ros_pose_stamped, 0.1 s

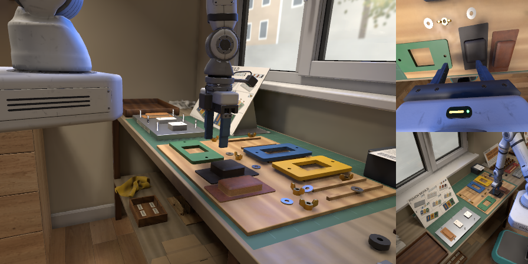R 377 -169 89, 0 1 -100, -27 -96 -1, 67. Base. Camera -95 -633 270, 64 73 -24, 76 -65 5
pose: {position: {x: 0.3766, y: -0.1690, z: 0.0892}, orientation: {x: -0.991, y: 0.136, z: -0.002, w: 0.004}}
gripper: {position: 0.0666}
base: {forward: 0.0000, left: 0.0000, turn_left: 0.000}

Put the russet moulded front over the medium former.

pose: {position: {x: 0.3584, y: -0.2242, z: 0.0880}, orientation: {x: -0.991, y: 0.136, z: -0.001, w: 0.002}}
